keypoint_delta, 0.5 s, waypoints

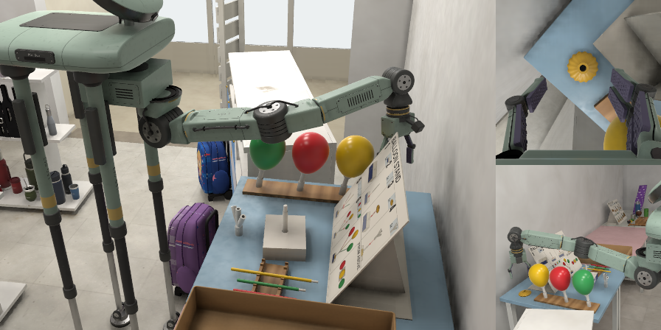R 425 745 1340, 9 99 -15, -84 -1 -55, 86. Base. Camera 877, -1 48 87, 100 2 0

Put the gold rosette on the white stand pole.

R497514492499499504499500504
